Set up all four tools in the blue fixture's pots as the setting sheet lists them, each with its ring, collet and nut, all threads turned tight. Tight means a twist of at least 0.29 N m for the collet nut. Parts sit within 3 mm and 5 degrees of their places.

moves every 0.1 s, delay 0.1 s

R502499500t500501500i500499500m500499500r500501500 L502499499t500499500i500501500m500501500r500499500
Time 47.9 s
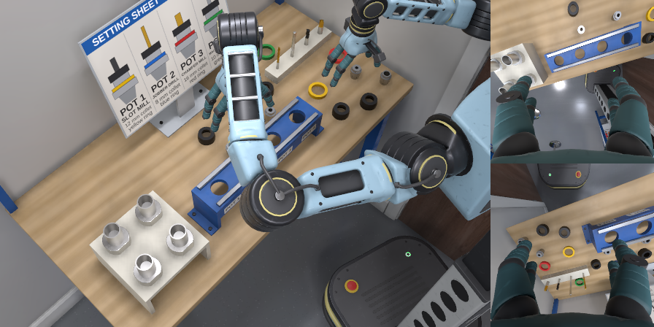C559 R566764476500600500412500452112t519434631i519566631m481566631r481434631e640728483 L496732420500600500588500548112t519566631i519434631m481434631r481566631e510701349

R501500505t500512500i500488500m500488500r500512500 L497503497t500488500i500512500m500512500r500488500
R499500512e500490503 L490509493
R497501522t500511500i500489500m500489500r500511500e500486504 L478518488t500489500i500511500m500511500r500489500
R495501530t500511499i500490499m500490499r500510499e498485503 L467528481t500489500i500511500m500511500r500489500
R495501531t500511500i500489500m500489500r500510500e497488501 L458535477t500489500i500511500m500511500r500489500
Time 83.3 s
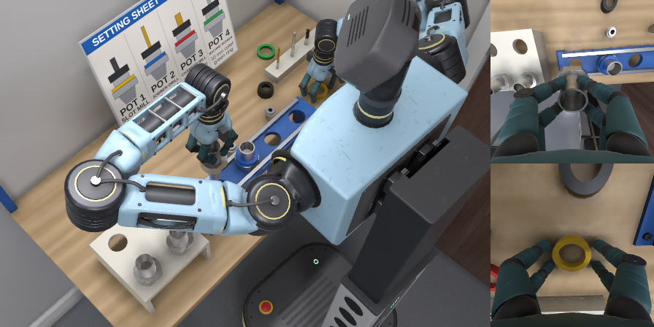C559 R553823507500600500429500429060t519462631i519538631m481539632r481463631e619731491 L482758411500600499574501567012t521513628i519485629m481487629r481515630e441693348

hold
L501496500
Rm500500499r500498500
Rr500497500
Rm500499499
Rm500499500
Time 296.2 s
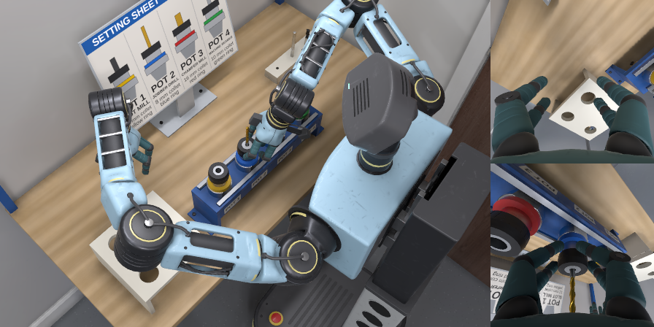C559 R505784429465593505489500401022t518478630i519517629m481531632r481471632e564725492 L430777414500600500600500493070t519543631i519457631m481457631r481543631e456720341

R500500496500522500500t500499500m500487498r500510499
R500500495500525500500m500486498r500511499
R499500495500526500500t500501500i500501500m500485498r500512499
R499501495500526500500i500499500m500483497r500513498
R499501496500526500500m500482496r500514497
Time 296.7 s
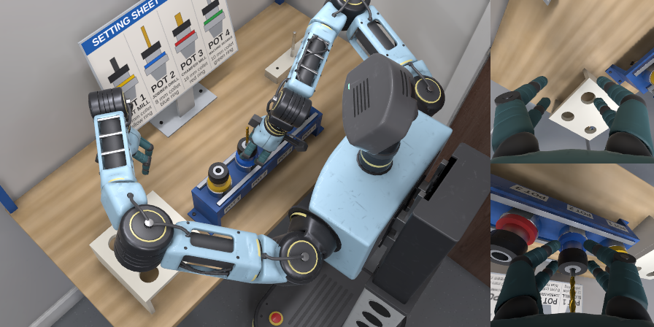C559 R505783428468594515459500409032t518476631i519524631m481530632r481471633e557724488 L430777414500600500600500493070t519543631i519457631m481457631r481543631e456720341

R498501496500526500500m500481496r500515497
R498501497500526500500m500480495r500516496
R498501497500526500500m500479495r500517496e484495484
R497501497500526500500i500501500m500478494r500518495
R497501497500526501500m500477494r500519495
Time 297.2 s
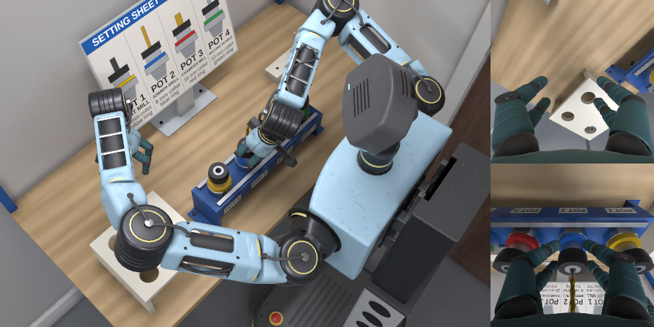C559 R504783426475593525430501429031t518476631i519523631m481530632r481471632e550722482 L430777414500600500600500493070t519543631i519457631m481457631r481543631e456720341

R497501498500526500500m500476493r500520494
R497501498500526500500m500475493r500521494
R497501499500526500500m500474492r500522493
R497501499500526500500m500473491
R497501499500526500500m500472491r500523492
